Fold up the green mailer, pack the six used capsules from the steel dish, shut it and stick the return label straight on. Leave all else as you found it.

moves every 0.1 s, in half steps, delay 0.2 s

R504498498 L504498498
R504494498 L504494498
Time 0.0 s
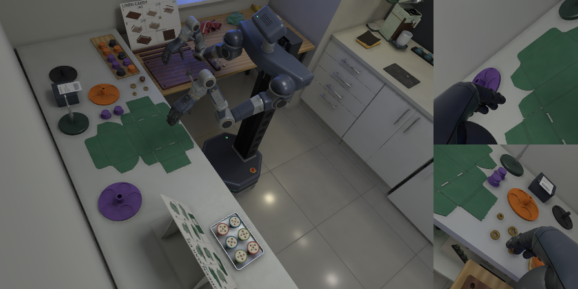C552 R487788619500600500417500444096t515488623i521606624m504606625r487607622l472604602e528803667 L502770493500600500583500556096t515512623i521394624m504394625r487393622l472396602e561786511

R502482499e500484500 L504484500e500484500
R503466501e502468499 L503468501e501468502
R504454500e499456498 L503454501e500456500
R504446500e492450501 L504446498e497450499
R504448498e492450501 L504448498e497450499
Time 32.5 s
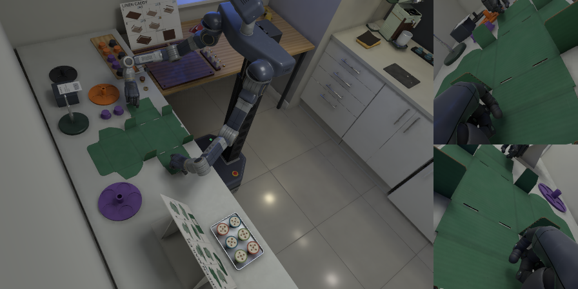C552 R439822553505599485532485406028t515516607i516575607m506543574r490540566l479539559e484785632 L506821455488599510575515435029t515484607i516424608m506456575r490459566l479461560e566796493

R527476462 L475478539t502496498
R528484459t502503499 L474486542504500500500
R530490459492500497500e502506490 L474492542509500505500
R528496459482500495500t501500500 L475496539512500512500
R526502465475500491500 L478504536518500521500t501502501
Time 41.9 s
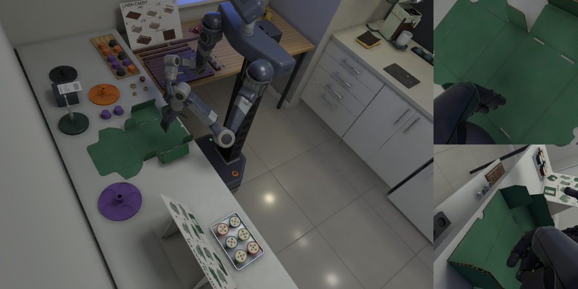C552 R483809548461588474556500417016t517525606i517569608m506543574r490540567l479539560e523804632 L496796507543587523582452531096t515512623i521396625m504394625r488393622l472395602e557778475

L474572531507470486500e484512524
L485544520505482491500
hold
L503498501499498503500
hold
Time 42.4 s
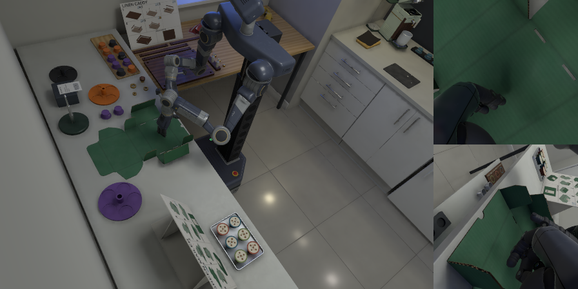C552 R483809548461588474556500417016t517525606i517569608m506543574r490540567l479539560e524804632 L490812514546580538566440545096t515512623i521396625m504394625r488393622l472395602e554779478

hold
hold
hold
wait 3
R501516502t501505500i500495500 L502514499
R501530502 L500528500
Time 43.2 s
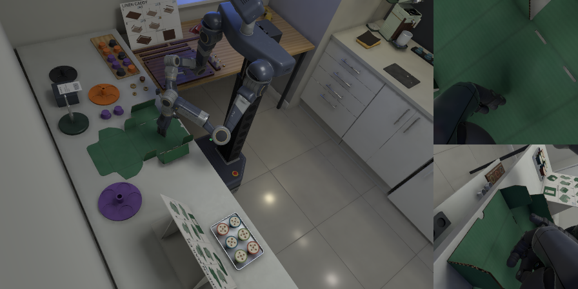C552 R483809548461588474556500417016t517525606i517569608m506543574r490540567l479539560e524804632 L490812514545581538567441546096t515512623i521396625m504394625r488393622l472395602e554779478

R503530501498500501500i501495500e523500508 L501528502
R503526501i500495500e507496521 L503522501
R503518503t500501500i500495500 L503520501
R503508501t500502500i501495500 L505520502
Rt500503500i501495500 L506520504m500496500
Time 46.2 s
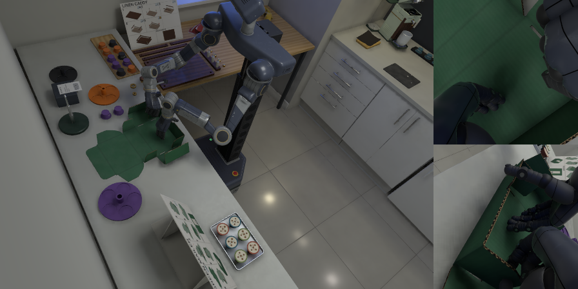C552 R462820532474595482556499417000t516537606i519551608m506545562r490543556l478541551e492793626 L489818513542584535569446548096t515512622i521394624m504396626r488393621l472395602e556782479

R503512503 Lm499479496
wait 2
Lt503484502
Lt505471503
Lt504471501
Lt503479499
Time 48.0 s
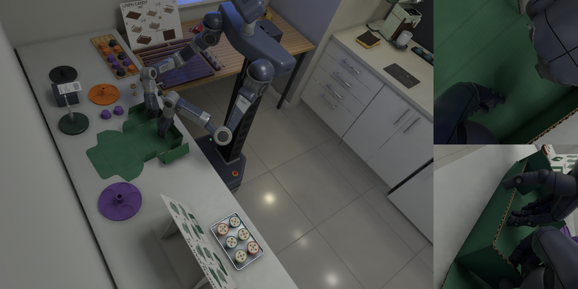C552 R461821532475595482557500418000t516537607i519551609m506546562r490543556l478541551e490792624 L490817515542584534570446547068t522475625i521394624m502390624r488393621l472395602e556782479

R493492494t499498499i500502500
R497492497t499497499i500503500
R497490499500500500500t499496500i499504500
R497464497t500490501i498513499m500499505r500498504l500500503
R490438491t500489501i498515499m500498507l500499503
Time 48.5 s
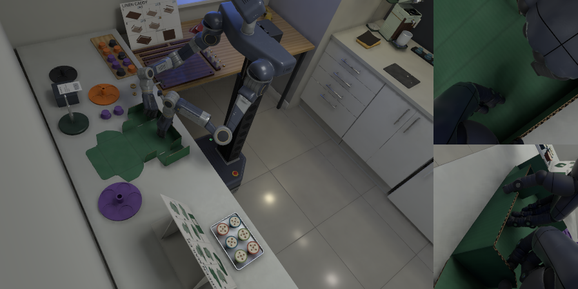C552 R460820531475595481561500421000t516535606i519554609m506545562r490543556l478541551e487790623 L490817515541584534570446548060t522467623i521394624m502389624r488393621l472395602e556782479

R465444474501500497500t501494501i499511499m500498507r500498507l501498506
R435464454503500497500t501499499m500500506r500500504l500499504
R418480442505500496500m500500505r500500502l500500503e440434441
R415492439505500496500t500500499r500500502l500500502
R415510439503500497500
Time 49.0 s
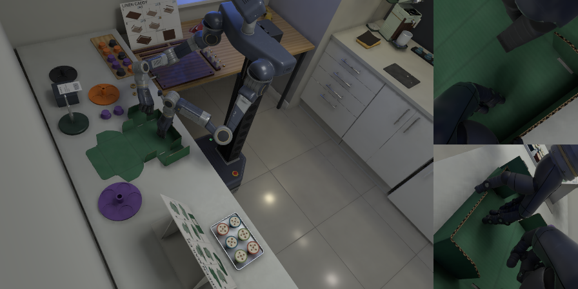C552 R450807524477596482561500421016t517525607i517569608m506543572r490541563l478540557e475778614 L490817515541584534570447548060t522466623i521394624m502389624r488393621l472395602e556782479

R425524443r500500502
R454520463r500500502l501500501
hold
hold
hold
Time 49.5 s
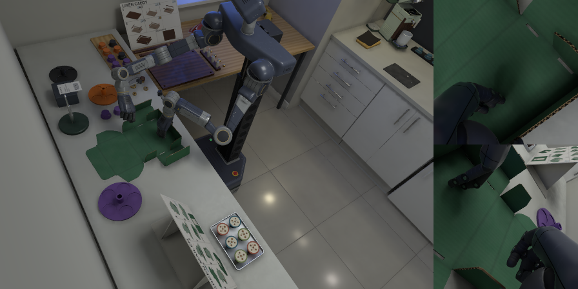C552 R433809512480597484561500421016t517525606i517569608m506543574r490541565l479539559e470767598 L490818515541584534570447547060t522467623i521394624m502389624r488393621l472395602e556782479

hold
hold
R496506495
R493508494
R493506494
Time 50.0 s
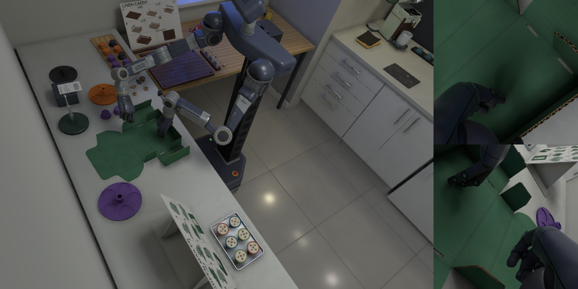C552 R433809512479596484561500421016t517525606i517569608m506543574r490541566l479540559e470768599 L490818515541585534570447548060t522466623i521394624m502389624r488393621l472395602e556782479

hold
hold
hold
R498520494t500505500i500495500
R497534493499498498500
R497536493i501495500
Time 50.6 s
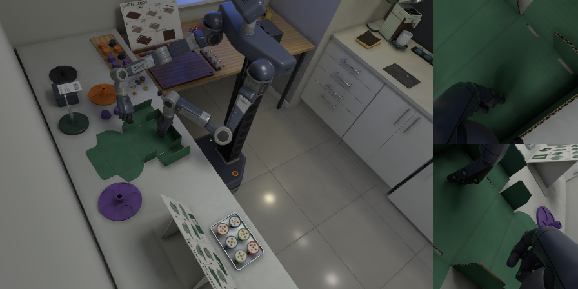C552 R433811512479596484561500421014t517526606i517568608m506543574r490541566l479540559e470768598 L490818515541585534570447548060t522466623i521394624m502389624r488393621l472395602e556782479

R496530495i501495500
R497520497i501495500
Rt500502500i500495500
R499504498t500503500i500495500
Rt500504500i500495500
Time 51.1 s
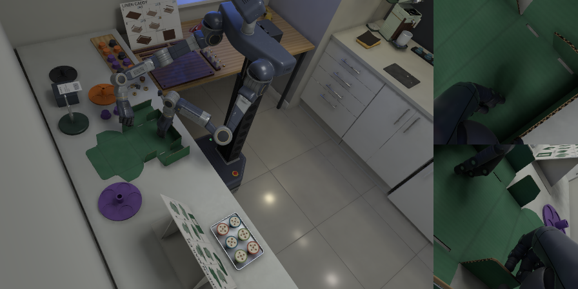C552 R432817511480597483562499421006t517531606i518560608m506543574r490541566l479540559e471769596 L490818515541585534570447548060t522466623i521394624m502389624r488393621l472395602e556782479

Rt501504500i501495500
Rt501504500i501495500
hold
R498502496501500502500t500503500i500497499
R504502500499500507500t500502498i500496497
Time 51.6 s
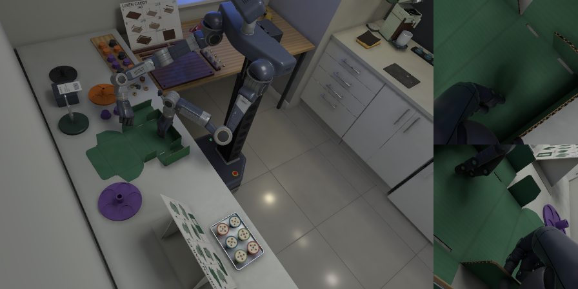C552 R432817511480596483562499421000t518536607i519553609m506543574r490541566l479540559e471769596 L490818515541585534570447548060t522466623i521394624m502389624r488393621l472395602e556782479

R513500505494502511500t501511493i502488492m500500498r500500498l500500498
R520496511491502515500t503518487i505482486m500500497r500500497e511534552
R523496514490500517500t503520486i504481485m500500497r500500497l500500497
R528500519490500522500t503521486i505480484m500500497r500500497
R534502523489502524500m500500497r500500497l501501498
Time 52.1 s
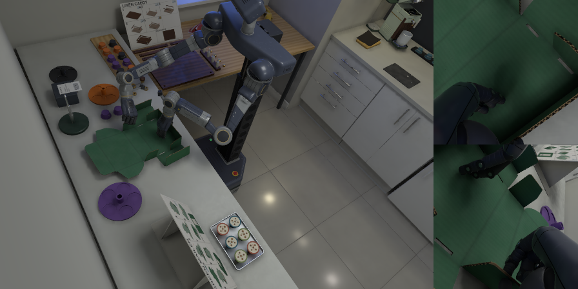C552 R436815513468592477561501421000t518537606i519551608m507543571r490541563l479540557e474776606 L490818515541585534570447548060t522467623i521394624m502389624r488393621l472395602e556782479

R538508523487504525500m500500497r500500497l501501498
R538512523486504523500m500500497r500500497l500501498
R536518522488502523500
R529522518490502522500i505479483m500500497r500501497l500500498
R527526517491504519500
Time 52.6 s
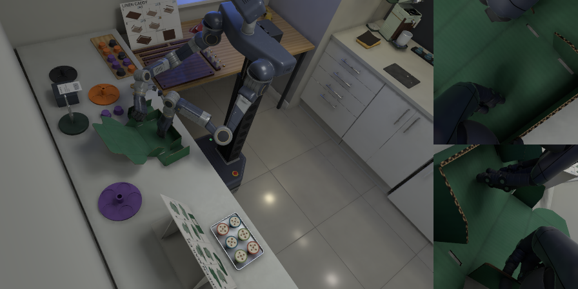C552 R444814518447577466558504419000t517538606i519552608m507543567r490541559l479541554e487790620 L490818515541585534570447548060t522466623i521394624m502389624r488393621l472395602e556782479

R526530515491504519500m500501497l500501498e572540526
R523530512491502519500
R517532510491502519500r499501499
R517532508489504520500
R514530507489504520500
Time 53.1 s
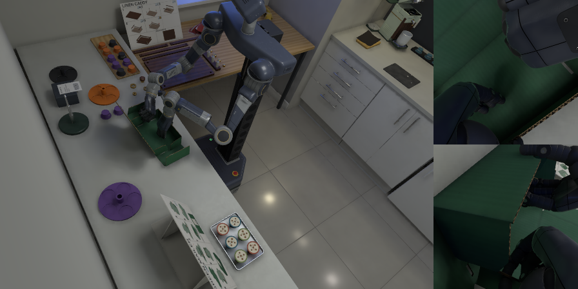C552 R451818522432561459555506417000t517538606i519551608m507544563r490542556l478542551e507801626 L490818515541585534570447548059t522466623i521394624m502389624r488393621l472395602e556782480

R507524501495502513500
R501520497
hold
hold
hold
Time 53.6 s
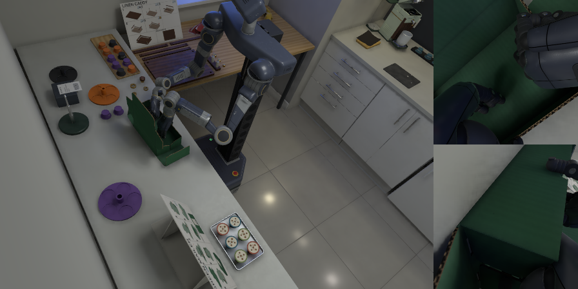C552 R453821523426551457553506416000t518537606i519551608m507544563r490542556l478542551e520804626 L490818515541585534570447548059t522465623i521394624m502388624r488393621l472395602e556782480

L501506493t493506501i500512501m502514501r500509500l500506503
L501482493i500516501m502517501r500513500l500509505
R495512498 L500446496i500513501m501518502r500512500
L502412499507502495500t498504501i500512500m500513501r500512500l500506503e472452475
L508402494503506503500t500503501i500512500m500513501r500513500l500510503e481428451
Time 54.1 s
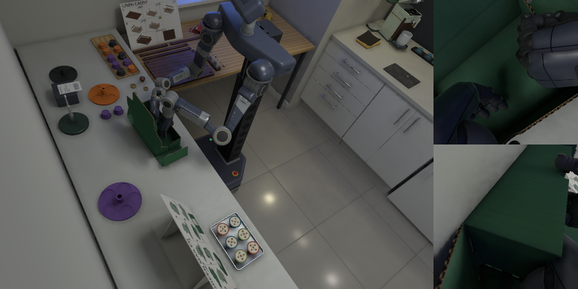C552 R452821522426552457553506416000t518537606i519551608m507544563r490542556l478542551e520805626 L490812514544582537567443547049t515470624i521409625m504404625r488405621l472403606e554780479

L512410482499510509500t500504501i500510500m500512500r500512500l500511502e500420439
L519440468498516516500t500503500m500511500r500505500e528436438
L525472457499524522500t500511500i500502500r500504500l500506500e556460443
L528490453500526524500e571490458
L525498452500526524500e576512474
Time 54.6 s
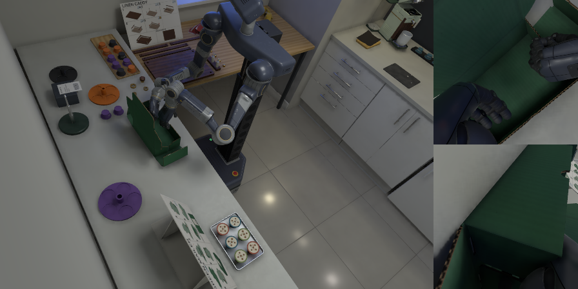C552 R452821522426552457553506415000t518537606i519551608m507544563r490542556l478542551e520805626 L493793507539587531579452537040t515477625i521422626m504421626r488419621l472417609e558763464

L526500454498526525500
L526498454498526525500
L526498454498526525500
L525500452498526527500e576540511
L525500452498526527500
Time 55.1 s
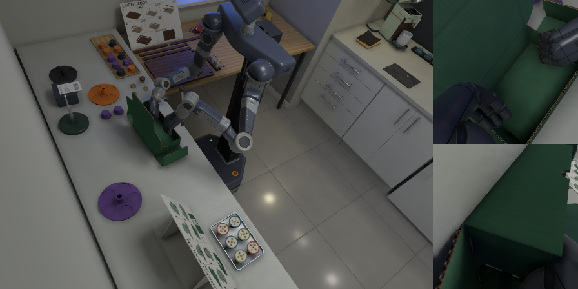C552 R452821522426552457553506415000t518537606i519551608m507544563r490542556l478542551e520805626 L500793493523595521595473516047t515484625i521423626m504422626r488421621l472419609e580768460

L528500453498526525500
L527498451496526526500
L525498452496526526500
L526500454498526525500
L526502454498526525500
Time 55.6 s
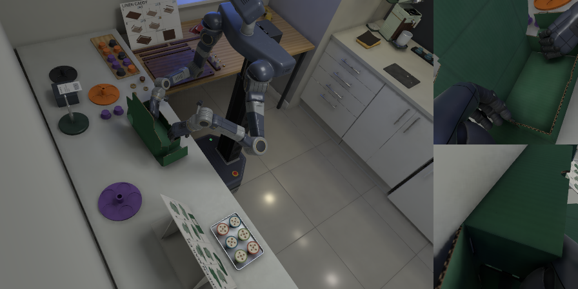C552 R452821522426552457553506415000t518537606i519551608m507544563r490542556l478542551e519805626 L506793479503599515600498492047t515484625i521423626m504422626r488421621l472419609e599778466

L525500452498526525500
L525502452498526525500
L524504455498524527500e522512521
L521508458498524527500
L518514462497522529500
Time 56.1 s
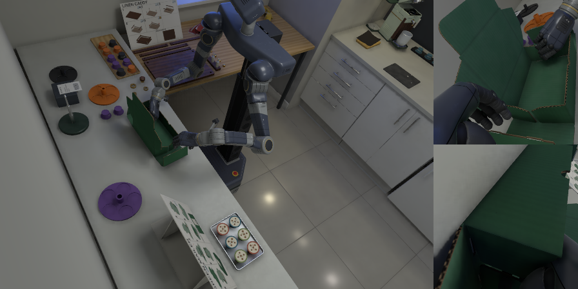C552 R452821522426552457553506415000t518537606i519551608m507544563r490542556l478542551e519805626 L512793466482597516592522468047t515484625i521423626m504422626r488421621l472419609e608783473

L514520466500520530500
L508524473503516532500
L504530479503514533500
L500536485503512533500
L495542489506510534500
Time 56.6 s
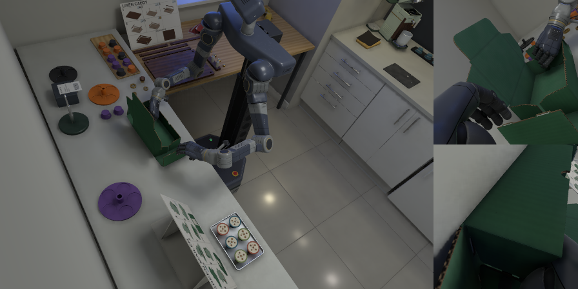C552 R452821522426552457553506415000t518537606i519551608m507544563r490542556l478542551e519804626 L514799457457587522574548454047t515484625i521423626m504422626r488421621l472419609e608789479

L492546492506508534500
L491546495506508534500
L490546498506508534500
L486548504507506532500
L474544520507506527500
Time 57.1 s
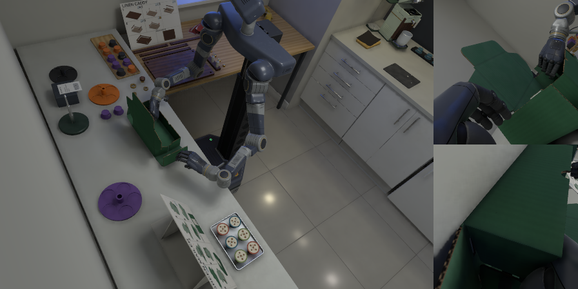C552 R452821522426552457553506415000t518537606i519551608m507544563r490542556l478542551e519804626 L512811454433567532550573452047t515484625i521423626m504422626r488421621l472419609e601794484

L467538534504504520500e473506503
L476522526500502511500
L493506509499500503500
hold
hold
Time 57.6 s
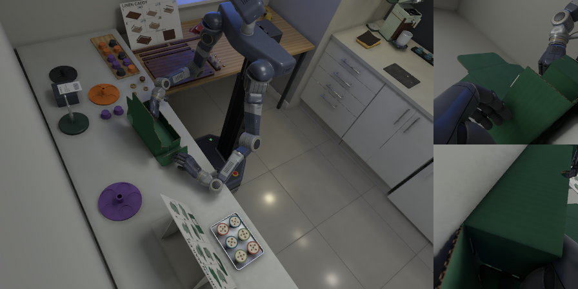C552 R452821522426552457553506415000t518537606i519551608m507544563r490542556l478542551e520804626 L505818459424554536536581454047t515484625i521423626m504422626r488421621l472419609e595795484

hold
hold
L498498505
hold
hold
L499500503
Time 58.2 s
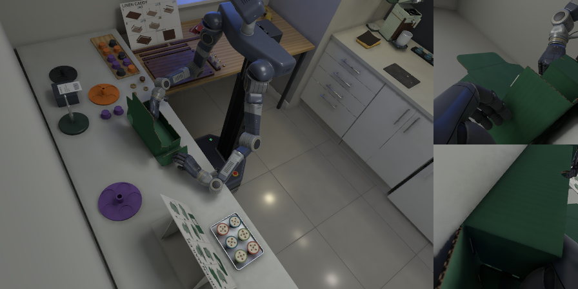C552 R452821522426552457553506415000t518537606i519551608m507544563r490542556l478542551e519804626 L505818459424554536536581454047t515484625i521423626m504422626r488421621l472419609e596795485

hold
hold
R501508502498500501500 Li501499500
R501504502497500503500 Li500499500
hold
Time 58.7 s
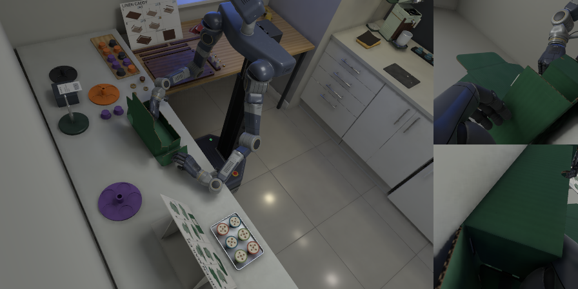C552 R452821522426551457553506415000t518537606i519551608m507544563r490542556l478542551e520805626 L505818459424554536536581454047t515484625i521422626m504422626r488421621l472419609e595795485

hold
R499502503497500503500
R498500501496500506500
hold
hold
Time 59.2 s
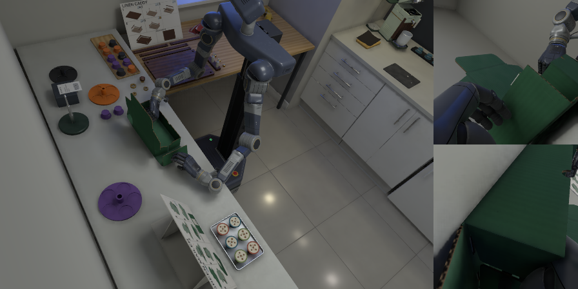C552 R452821522424548456553506415000t518537606i519551608m507544563r490542556l478542551e522805625 L505818459424555536536581454047t515484625i521422626m504422626r488421621l472419609e596795485

hold
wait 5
L479508511500504500500
L459514520500506500500
L460510528
L472502532i500501500
